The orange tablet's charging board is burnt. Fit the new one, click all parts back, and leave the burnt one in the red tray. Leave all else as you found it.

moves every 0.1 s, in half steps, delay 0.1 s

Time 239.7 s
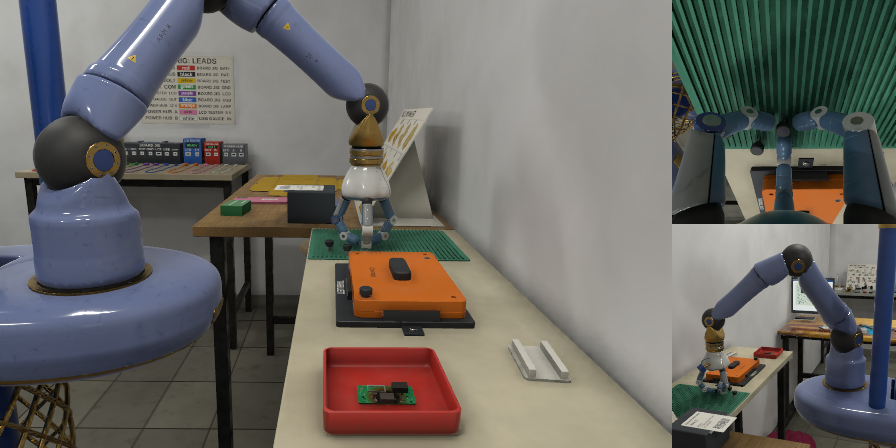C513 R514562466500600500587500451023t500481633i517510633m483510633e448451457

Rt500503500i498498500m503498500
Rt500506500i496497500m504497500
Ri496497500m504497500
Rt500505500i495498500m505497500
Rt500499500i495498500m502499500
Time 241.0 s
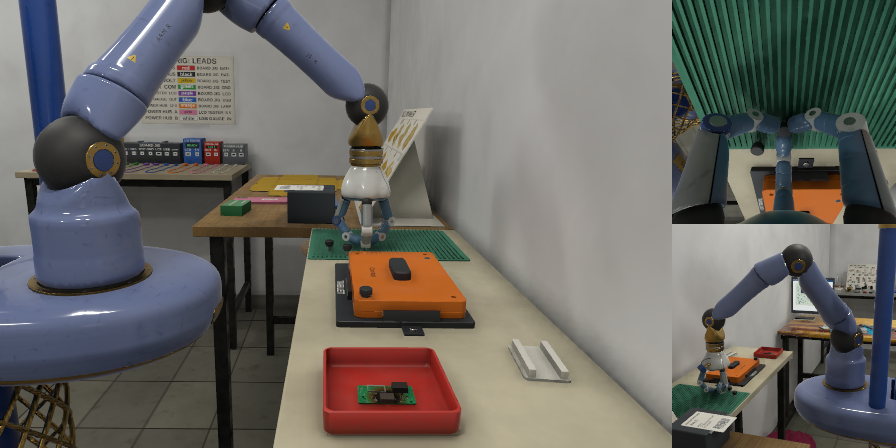C513 R514561466500600500587500451011t500487632i512506632m488506632e448451457

R501464496
R507442477500494500500e484482478
R514432452499486502500e488478467
R524450421499476502500t500505497i493497496m507496496e505482460
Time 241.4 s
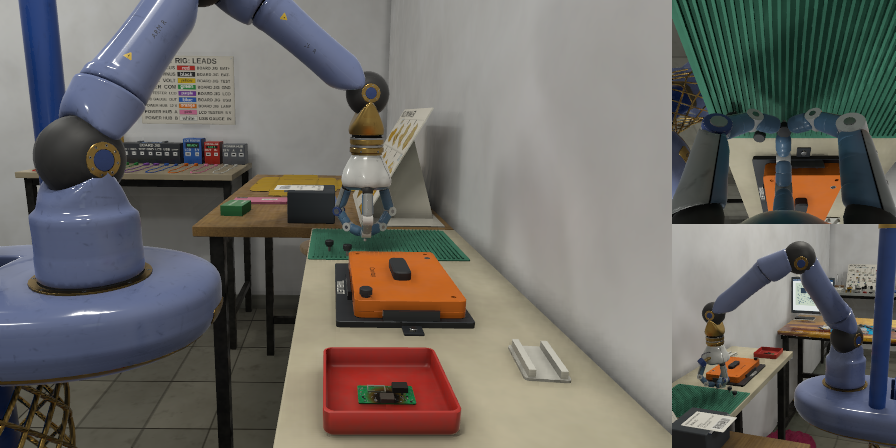C513 R515553463500600500588500453011t500487632i512506632m488506632e445448452

R531478399500470500500t500506496i492496495m508496495
R535496387500468500500t500507495i491495494m509495494
R535500387498468499500m510495493
R534500389498468499500
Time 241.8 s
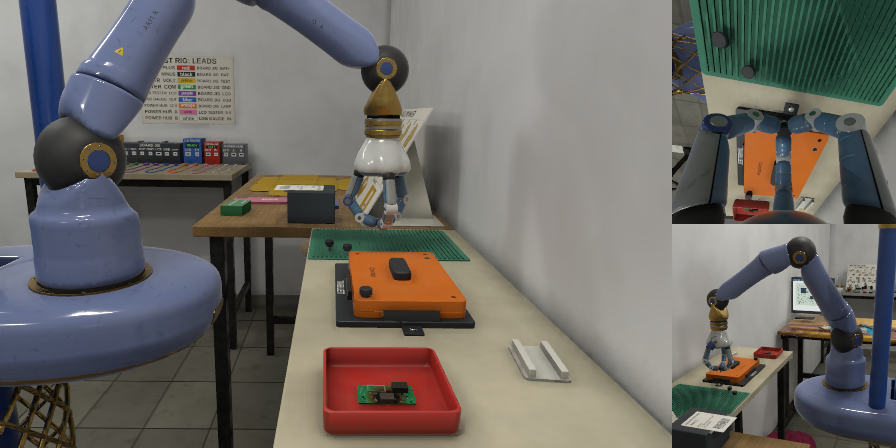C513 R521548443500600501596500473011t500487632i512507632m488506632e451446443

R534500389498466499500
R535500387500466500500
R534500389500466500500
R534500389498466499500
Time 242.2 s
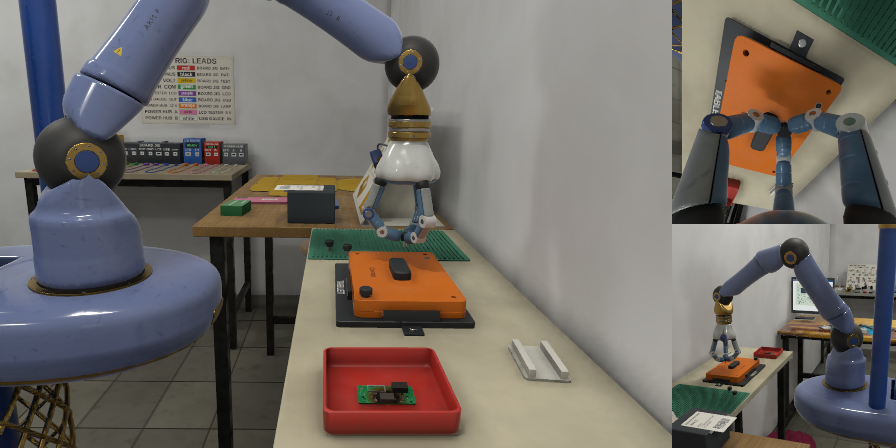C513 R527548423500600501600500494011t500487632i512507632m488506632e457447436

R532500389498466499500e542520461
R531504392498468499500
R531508401498472499500
R521520437498482499500
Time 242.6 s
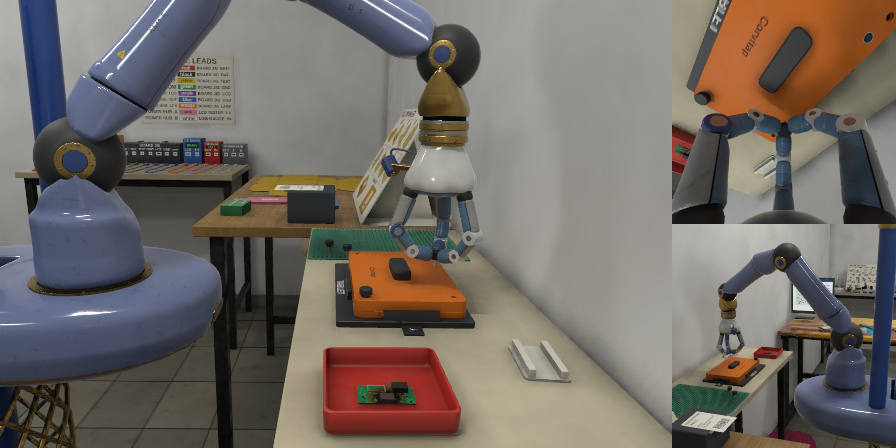C513 R534549400500600501598500518011t500487632i512507632m488506632e466451427

R509528473
R501522496499498497500
hold
R500500500
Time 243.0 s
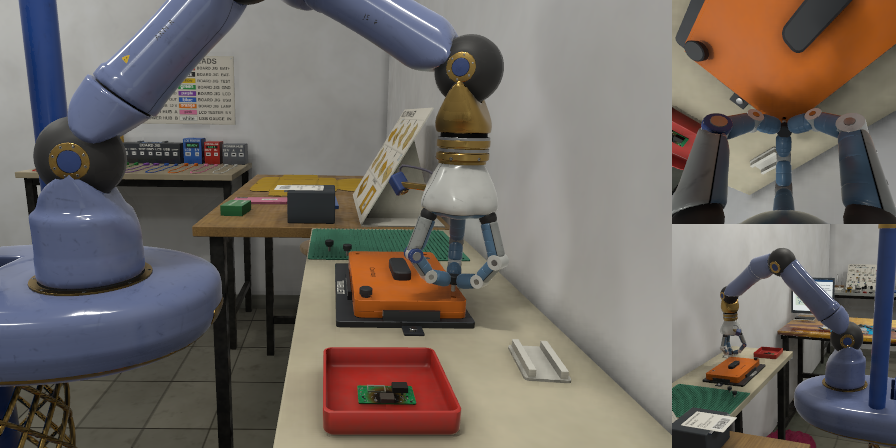C513 R536553391500600500596500526011t500487632i512507632m488506632e471455422

R500498500500500500500
hold
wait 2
R500506500t500509494i488492491m513492490
R501510498501500498500t500510493i487491490m514492489
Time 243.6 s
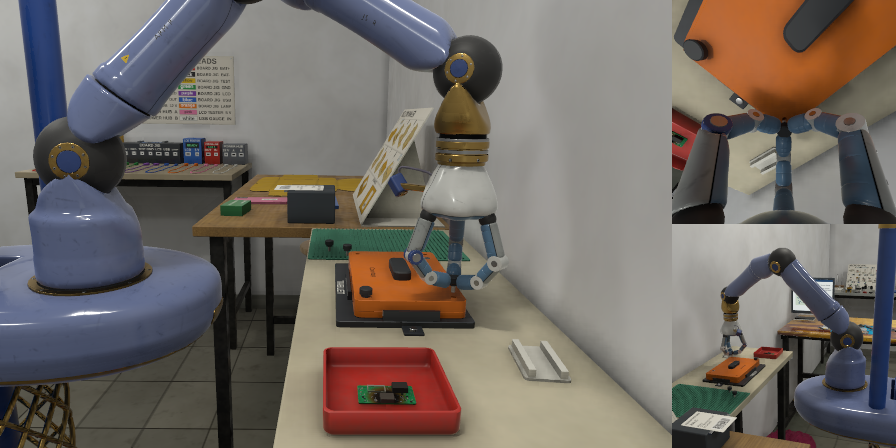C513 R536553391500600500596500526011t500487632i512507632m488506632e471455422

R501512498
R500512500
R500512500
R500512500
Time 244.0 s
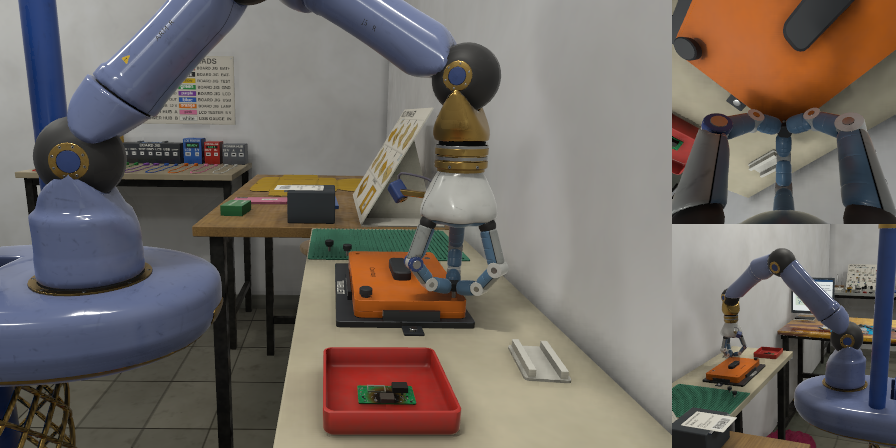C513 R537555391501600500596499526010t500488631i512505631m489506631e471455422

R500514500
R500514500
R500514500
R500516500
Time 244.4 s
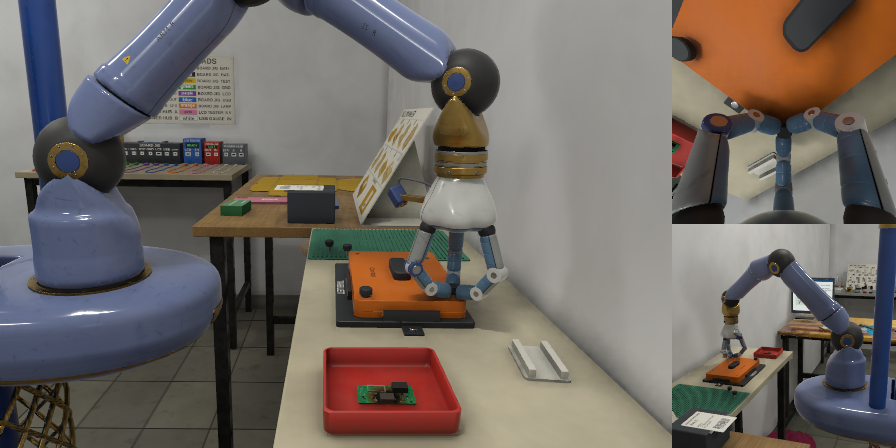C513 R537557391501600500596499526010t500488631i512505631m489506630e472456422

Rt500509495i486494492m513492492
hold
hold
R500504500
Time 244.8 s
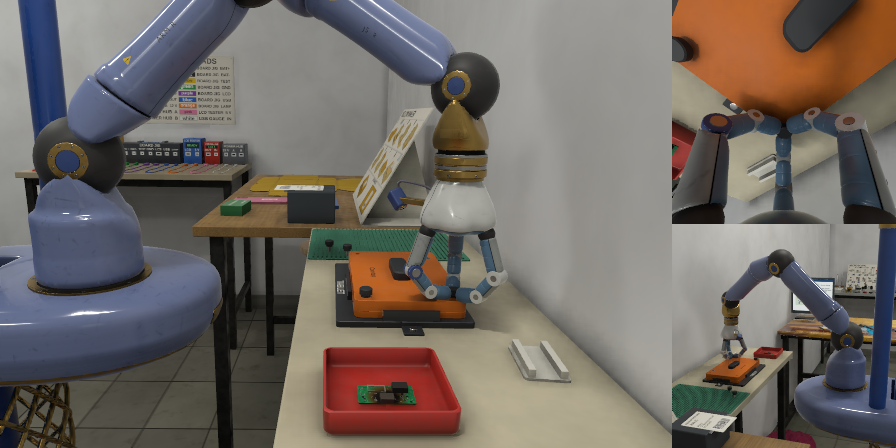C513 R537558391501600500596499527010t500488630i512505630m489506631e472456422

R500500500t500507496i490495494m510494493
R500498500t500502499i496498498m504498498
R500496500t500500499i500500499m501500500
R500494500t500499499i501500499m500500499
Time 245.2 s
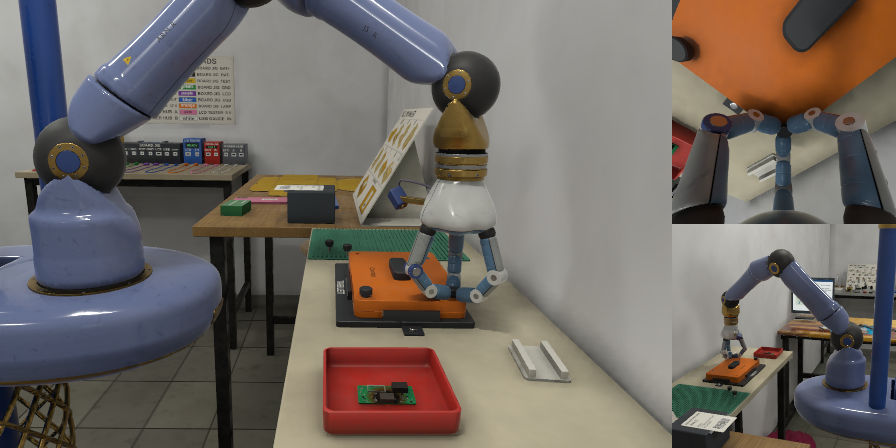C513 R537557391501600500596499527011t500487631i512506631m488506631e472456422

Rt500499499i501500499m499501499
R498492499
R498488499m500500499
R500486500
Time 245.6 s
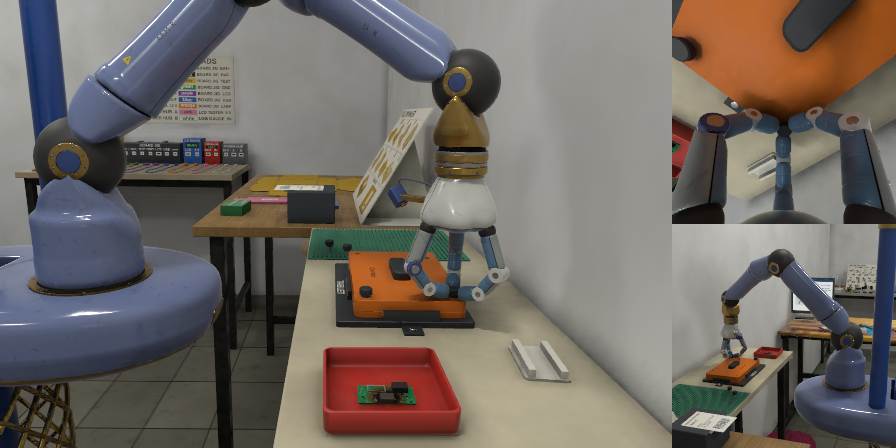C513 R537556391501600500596499526014t500485631i514506631m486507631e471455422

R500486500t500501502i499501502m501500502
R500488500t500503502i497500502m503499502
R500492500
Rt500504500i496498500m504498500
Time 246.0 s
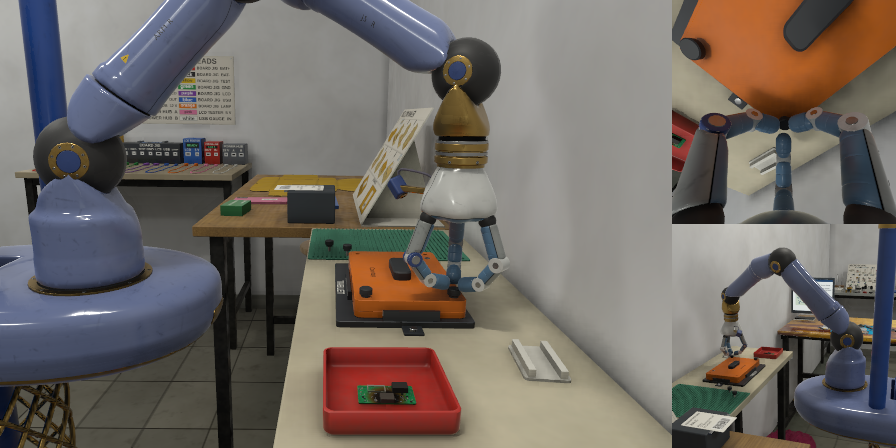C513 R537553391501600500596499527012t500487632i513507632m488507633e470454422

Rt500504500i496498500m505497500
Rt500504500i496498500
Rt500504500i496498500m505498500
R500502500t500504500i496498500m504498500
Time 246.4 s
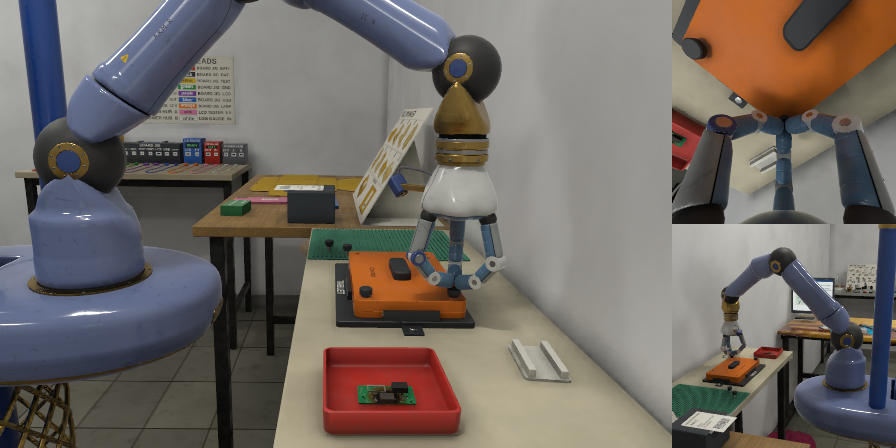C513 R537553391501600500596499527003t500491632i509505633m492504633e470454422

R500504500t500502500m502499499
R500506500t500502498i496498497m504497496
R500508500t500503498m505497496
R500510500i496498497
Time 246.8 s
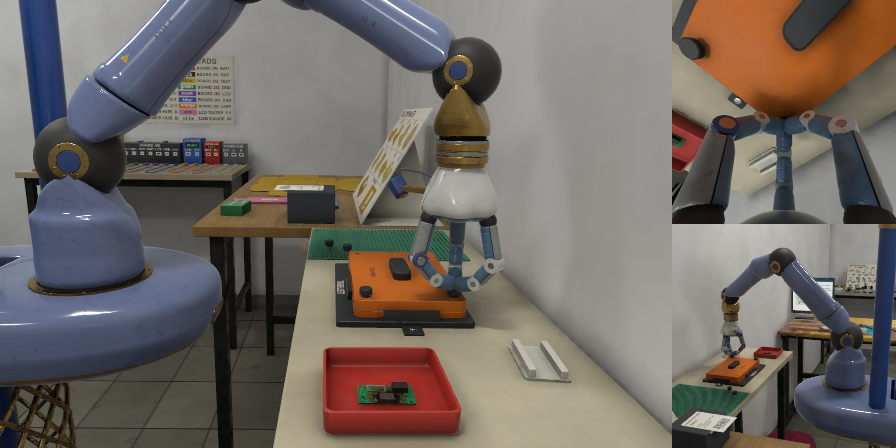C513 R537554391501600500596499527000t500493633i507504633m493504633e471455422

R498512499
Rt500504498i494496496m507496496
Rt500508495i488493491m513493491
Rt500512491i483490486m517490485
hold
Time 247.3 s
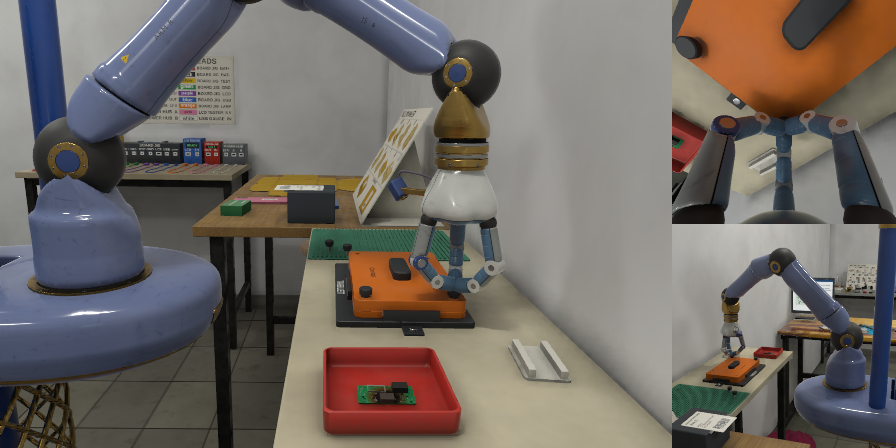C513 R537555391501600500596499527000t500495631i506504632m494504632e471455422

R498510499t500511492m517490486
Ri485491487
R498506499
R498494499
R496478505500496500500m516490487
R487468527498472499500t500505495i491494491m510494491
R476468555498446499500t500494499i502501497m498501497
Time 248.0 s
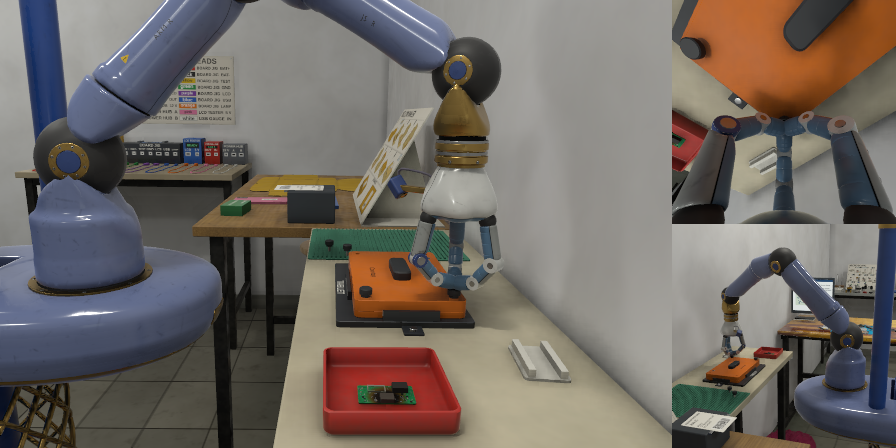C513 R536552392501600500596499529000t500494632i506504632m495504632e468452422

R467480575499426502500t500487501i510506500m490506500
R463492580499418502500t500488502i511506501m489506501e458472518
R462498584499416502500t500491502
R461500586499416502500
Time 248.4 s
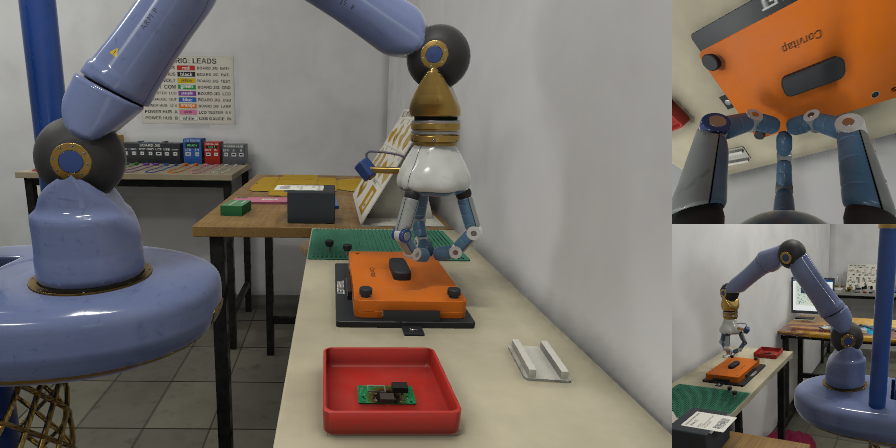C513 R530549405501600500573499569014t500484632i512507631m488507632e461447425

R462500584499416502500
R462500584499416502500
R462498584499418502500
R462500584499418502500
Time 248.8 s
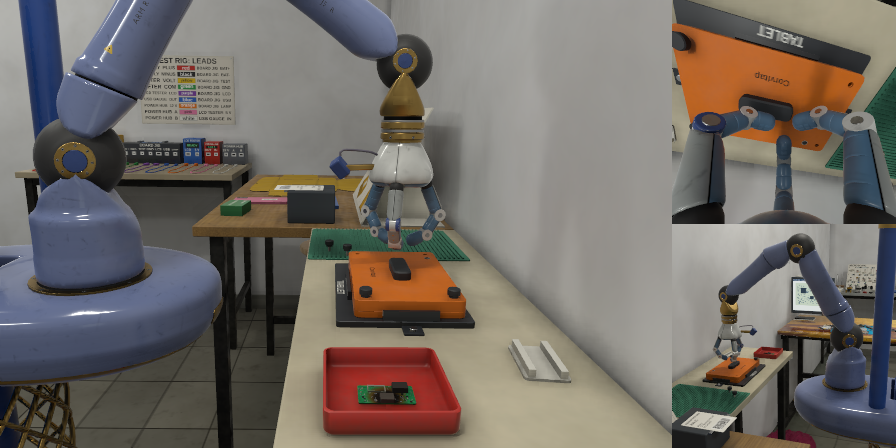C513 R522549423501600500520500598023t500480633i517509632m483509633e453443427

R461500586502416501500
R461500586502416501500
R460498584499418502500
R462502584499418502500
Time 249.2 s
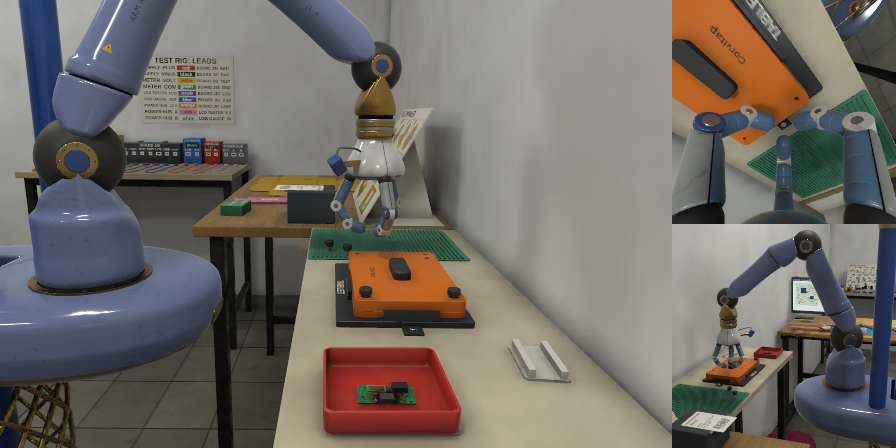C513 R513549442501600500453500588023t500480633i517509632m483509633e447440428

R463512580500420500500
R469524570502430501500
R479532544502456501500
R492536516
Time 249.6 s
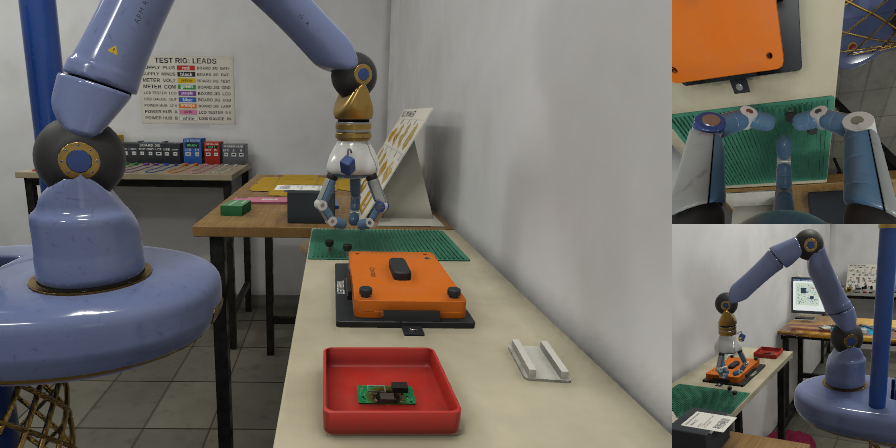C513 R506552458500600500415500552023t500480633i517509632m483509633e447441431

R499524502
Re501504509
hold
hold
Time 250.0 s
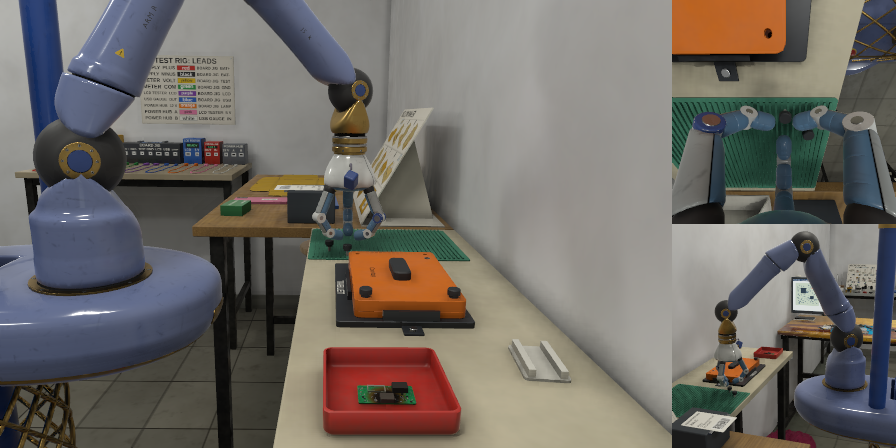C513 R506556459500600500413500550023t500480633i517509632m483509633e448442433

hold
hold
hold
R499512497
R499524496
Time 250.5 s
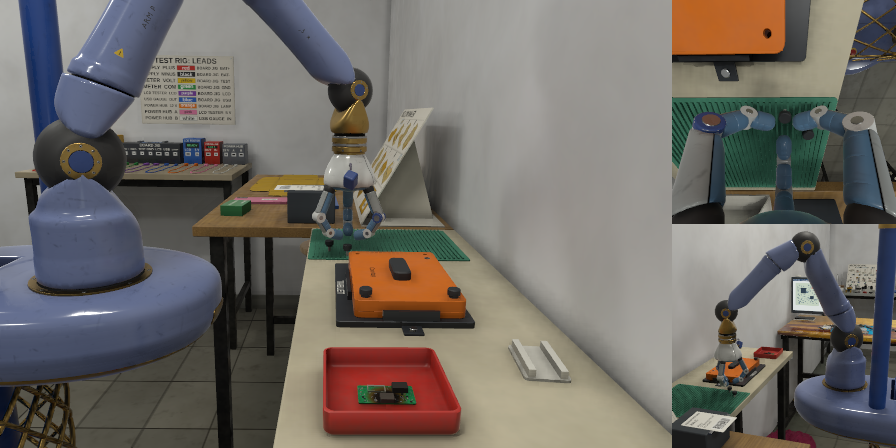C513 R506556459500600500413500550023t500480633i517509632m483509633e448442433

R501528498
R500522500
R500512500
hold
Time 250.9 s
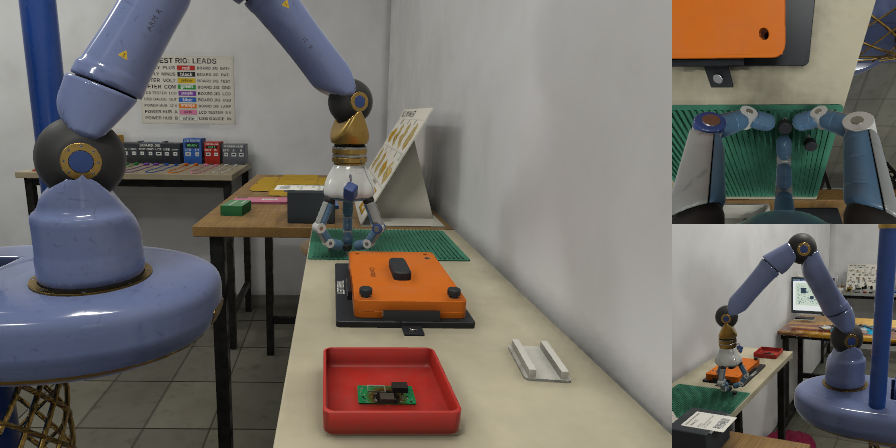C513 R506561459500600500413500550023t500480633i517509632m483509633e451443434

hold
Rt500503500i498499500m503499500
Rt500506500i496498500m505497500
Ri496498500
Rt500505500i496498500m505497500
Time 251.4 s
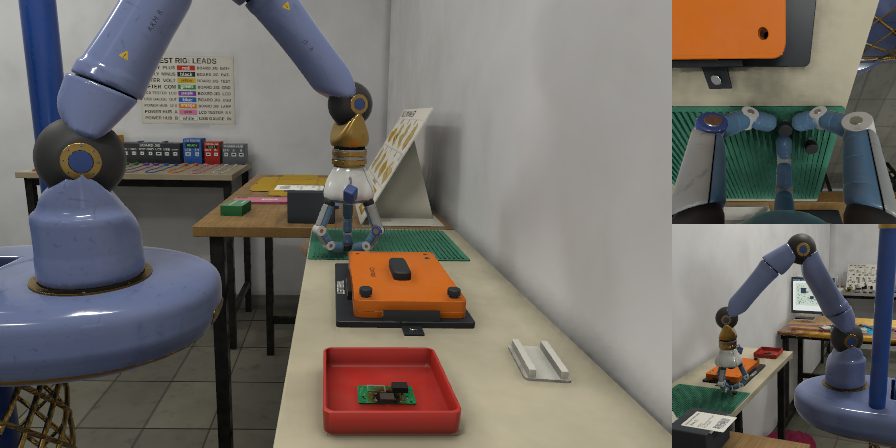C513 R506561458500600500413500550017t500484633i515508632m486508633e451444434

Rt500504500i496498500m505497500
Rt500501498i497499498m503498497
Rt500503496i493496495m507496494
Rt500506494i489494491m510494490
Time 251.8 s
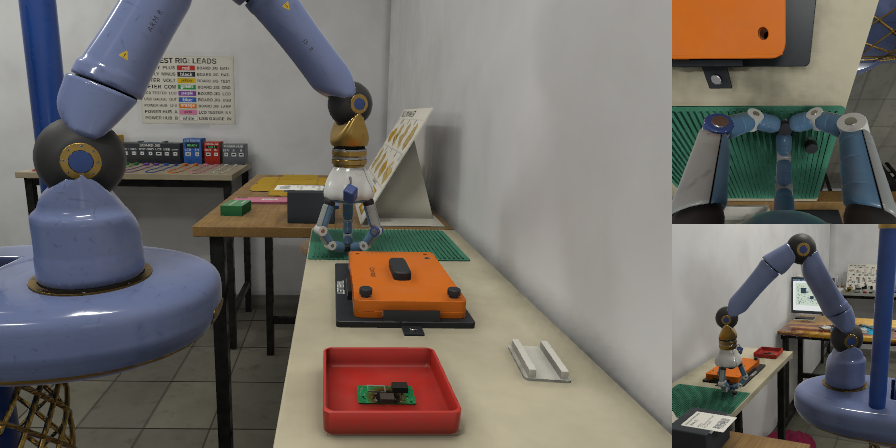C513 R506561459500600500413500550013t500487633i514508633m488507634e451444434

Rt500507495m510495492
Ri491495493
R500500500i491495494m509496494
hold
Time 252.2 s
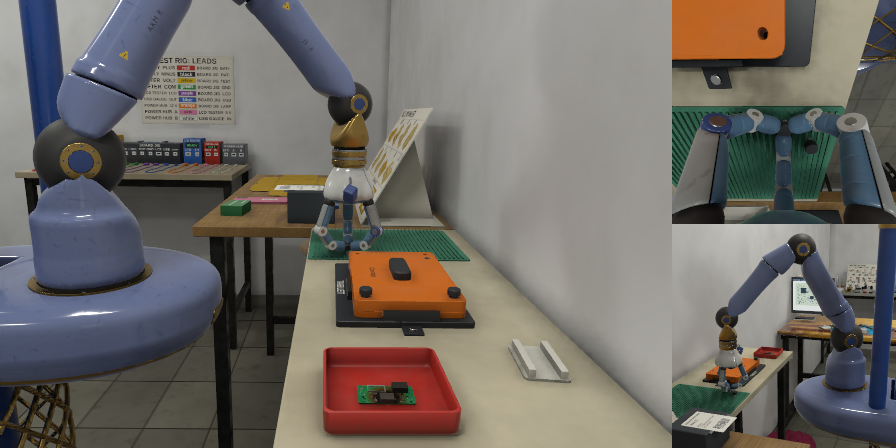C513 R506561458500600500413500550011t500487631i512507631m489506631e451444434

Rt500506497
R500498500
R500486500
R501470498500502500500
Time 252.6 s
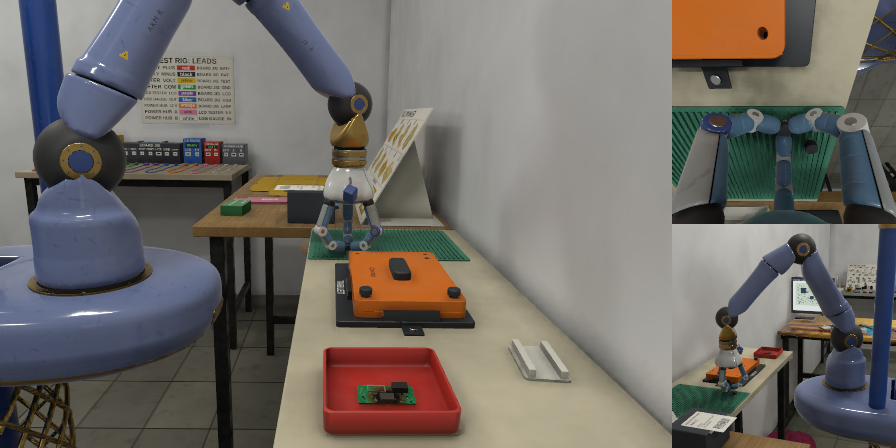C513 R506561459500600500413500550011t500487631i512507631m489506631e451443434

R514446490500510500500
R530432478500522500500
R557448462499540502500
R578474450499556502500
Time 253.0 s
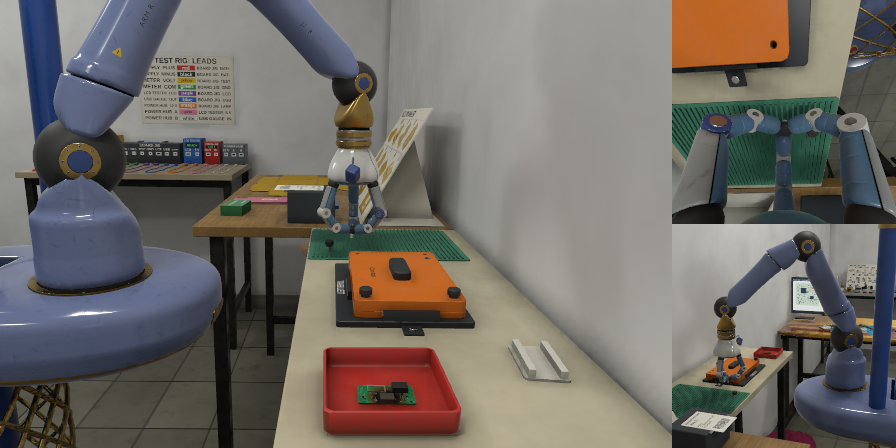C513 R509551456500600500417500556011t500487631i512507631m489506631e447441431

R589492441500564500500
R587498440500564500500
R584504443500562500500t500506496i492494494m509496495
R578512450498556499500
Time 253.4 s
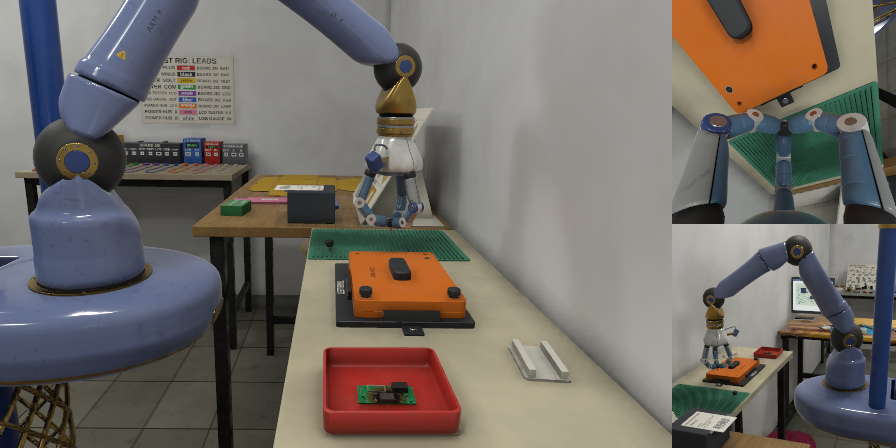C513 R528548444499600500453499588011t500487631i512507631m489506631e460448431

R549520468499536497500
R520526485
R503518497501502498500
hold
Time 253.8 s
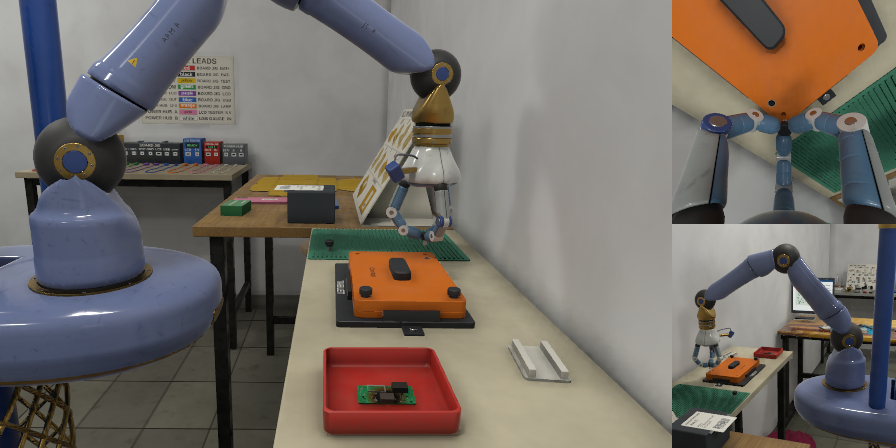C513 R536552438499600500474500596011t500487631i513507631m489506632e465452431

hold
R500500500
hold
hold
hold
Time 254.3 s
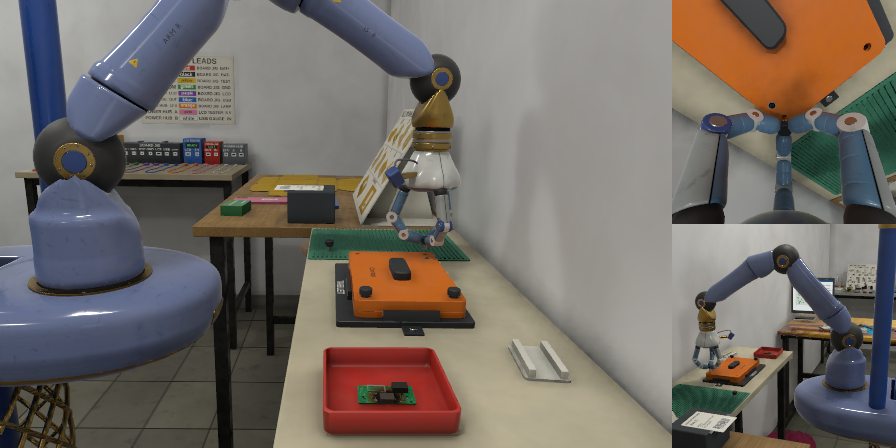C513 R537553438500600500473500596011t500487631i513507631m489506632e465452431

R500506500498500499500t500509494i488492491m512493491
R500512500494500498500t500510494i487491490m513493490
R500516500
R500514500
R501512498
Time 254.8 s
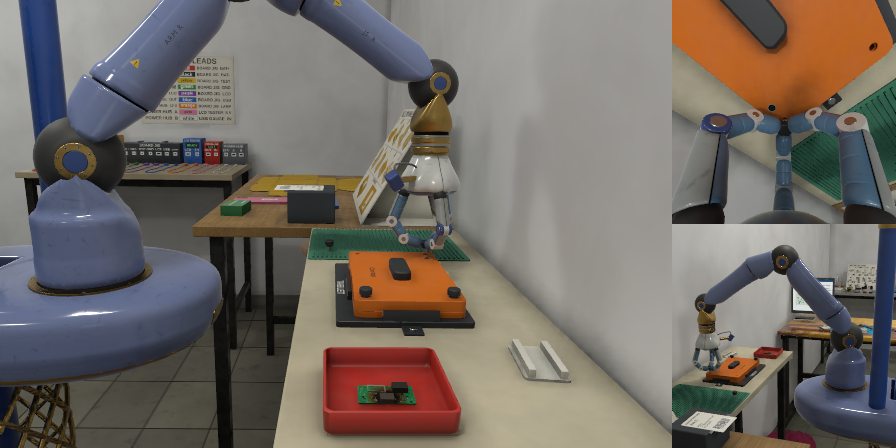C513 R537555438500600498473503596010t500487631i513506631m490506631e466453432

R500514500
R500514500
R500514500e504506508
R500516500e504506508
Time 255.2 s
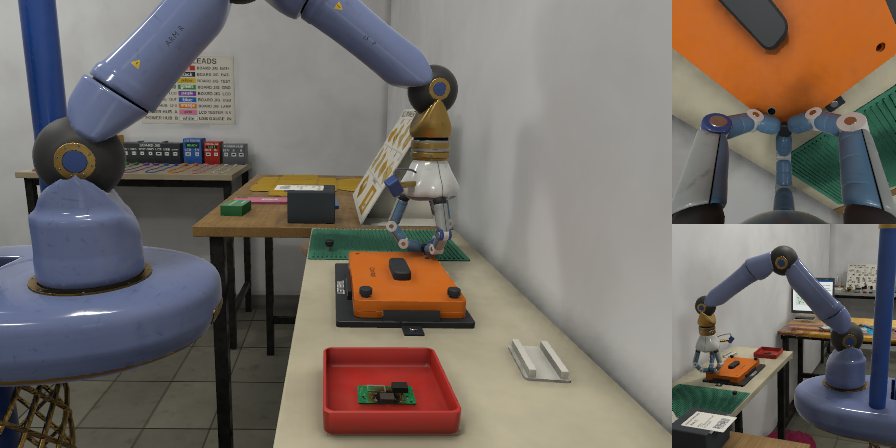C513 R537556438501600498473503596010t500487631i513506630m490505630e467453433

R500516500e504506506
R500514500
hold
R500510500
